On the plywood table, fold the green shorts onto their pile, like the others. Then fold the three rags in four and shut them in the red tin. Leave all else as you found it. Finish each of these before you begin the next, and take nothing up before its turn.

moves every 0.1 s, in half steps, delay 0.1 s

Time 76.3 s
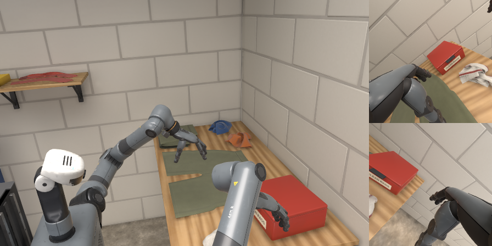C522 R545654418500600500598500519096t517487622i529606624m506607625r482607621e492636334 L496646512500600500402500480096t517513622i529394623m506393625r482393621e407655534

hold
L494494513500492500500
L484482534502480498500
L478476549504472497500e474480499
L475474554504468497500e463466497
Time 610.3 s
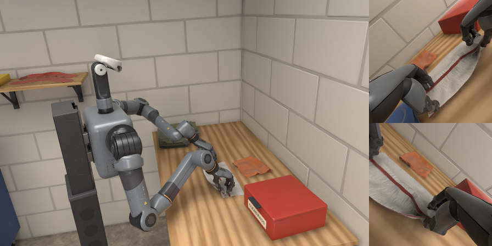C522 R533706539500600502596500526015t517531623i525561624m506563624r487557621e446689476 L517698594500600498400500501036t517480624i526427625m506427625r485427621e425634655

R500500500
R500500500
Rm500500501
Rt500494501i501507501m500506501r499508501
Rt499483501i502518501m500516501r498518501
Rt500476500i502525500m500520500r497529500
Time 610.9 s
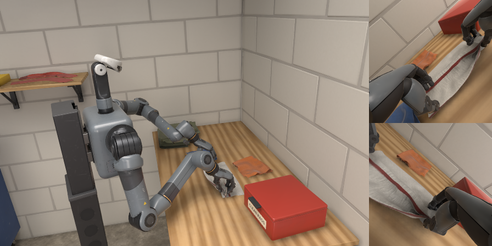C522 R533706539500600501597500526021t517528624i525565625m506567625r486561622e446689476 L517698594500600498400500501036t517480624i526427625m506427625r485427621e425634655

Rt500480499m500518499
Rt500488499i501511499m500511499r499514499
hold
Rm500502500
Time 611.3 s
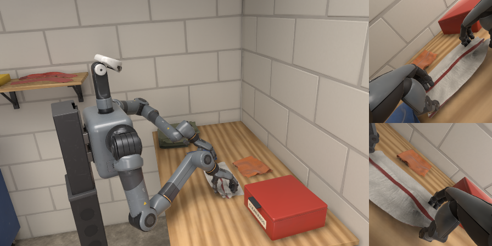C522 R533706539500600501597500526064t517506623i527587625m506587624r484587621e446689476 L517698594500600498400500501036t517480624i526427625m506427625r485427621e425634655

hold
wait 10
R500494500
R500488500
R500480500
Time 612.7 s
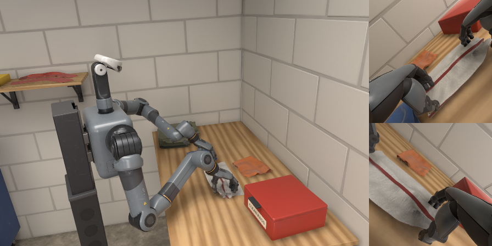C522 R533705539500600501597500526067t517505623i527588625m506588624r484588621e447689477 L517698594500600498400500501036t517480624i526427625m506427625r485427621e425634655

R500474500
R500466500
R500466500
R500478500
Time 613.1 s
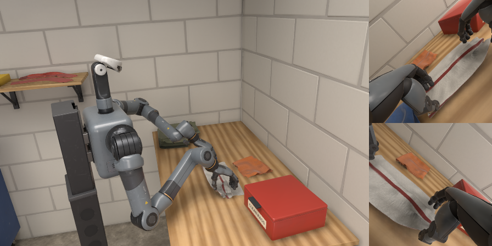C522 R533699539500600501597500526067t517505623i527588625m506588624r484588621e449689478 L517698594500600498400500501036t517480624i526427625m506427625r485427621e425634655

hold
hold
hold
R491498511500492500500
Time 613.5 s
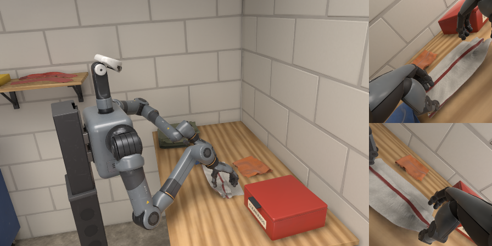C522 R533697539500600501597500526067t517505623i527588625m506588624r484588621e450689478 L517698594500600498400500501036t517480624i526427625m506427625r485427621e425634655

R483496522500484500500e505496493
R480494529500482500500
R480494529500482500500
R480496529500482502500
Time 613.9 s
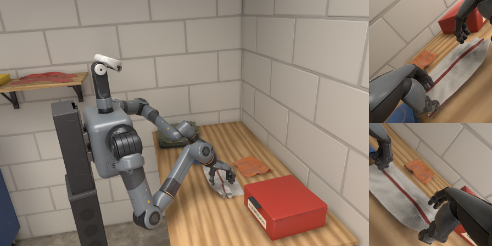C522 R529696544500600501593500538067t517505623i527588625m506588624r484588621e451689478 L517698594500600498400500501036t517480624i526427625m506427625r485427621e425633655

R481496527500482502500
R488498516500488500500
R497498504
R500500500
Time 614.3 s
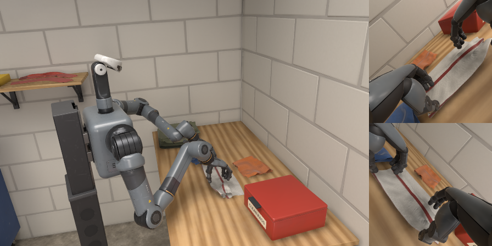C522 R526696548499600501589500546067t517505623i527588625m506588624r484588621e451688478 L517698594500600498400500501036t517480624i526427625m506427625r485427621e425633655

hold
R500502500t500504500i500497500m500497500r500498500 Lt500502500i500498500m500498500r500498500
R496510503502502500500t500510500i499491500m500492500r501492500 L498508502500498500500
R495520505502504498500t500513500i499488500m500488500r501489500 L495516505500496498500
R493524505502504498500t500505500i500498500m500499500r501494500 L493520505500494498500
